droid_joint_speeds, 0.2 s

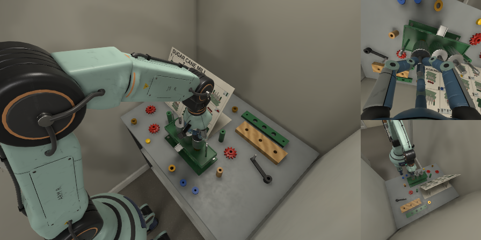R joints -3 13 112 -1 48 -72, 440 19 1062, 4 0 -100, 25 97 1, 7, tips 0 -13 146, 9 6 146, -8 5 145. Torso joints 311. Base. Camera 193 -245 1659, 32 48 -82, 77 -63 -7

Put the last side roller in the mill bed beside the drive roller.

[0.00, 0.01, -0.01, 0.00, 0.00, 0.00, 0.88, 0.000, 0.000, 0.000, 0.000, 0.000, 0.000, 0.000, 0.000, 0.000, 0.000, 0.000, 0.000, 0.00]
